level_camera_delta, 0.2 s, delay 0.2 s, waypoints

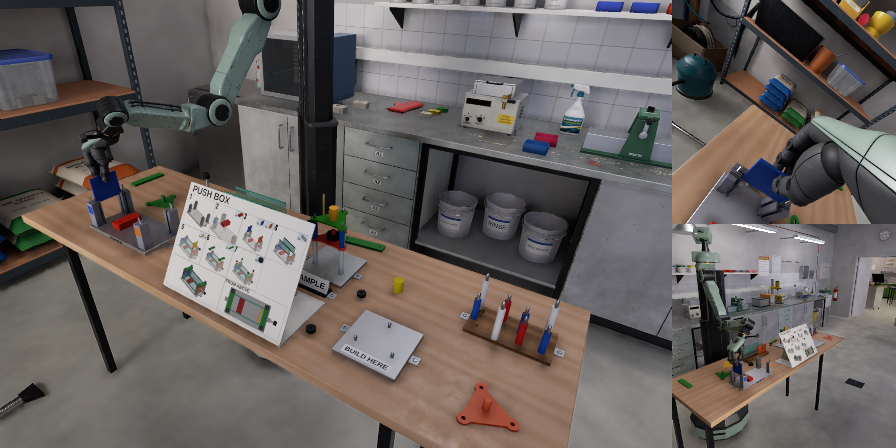R -757 562 1283, 0 100 1, -82 -1 57, 1, tips 20 44 149, 31 64 150, 8 65 149, -14 52 67. Base. Camera 734, 1 49 87, 100 -2 0

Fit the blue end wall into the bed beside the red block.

R500504500500499500499t501511497i498493498m500495497r500500500 B500500499
